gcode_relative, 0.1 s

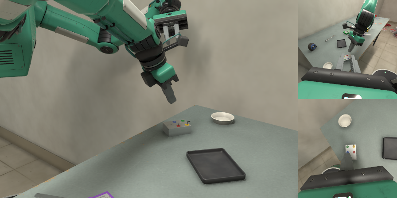R 510 -332 106, 44 16 -88, 17 -98 -10, 0. L 565 -184 246, -22 -87 -45, -92 34 -19, 20. Camera 209 -1146 408, 26 91 -33, 96 -28 0

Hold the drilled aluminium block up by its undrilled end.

T1 G91 G1 X-0.4 Y-0.6 Z-2.6 A-0.4 B0.6 C-0.5 S40.0
